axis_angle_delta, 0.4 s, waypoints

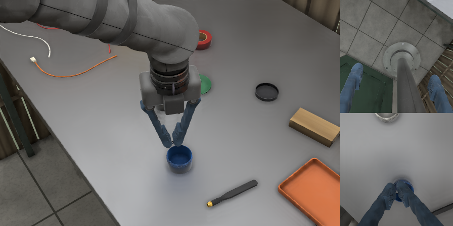R 569 -351 62, 1 0 -100, 33 -94 0, 3. L 340 1 284, 0 0 -100, -39 -92 0, 124. Camera 44 -453 713, 66 13 -74, 16 -99 -3

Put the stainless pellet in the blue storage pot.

right position: -1.4 -1.7 -0.5; rotation: -0.69 0.72 -0.02 0.3; gripper: 0.5
left position: 0.0 0.0 0.0; rotation: 0.89 -0.45 0.01 0.1
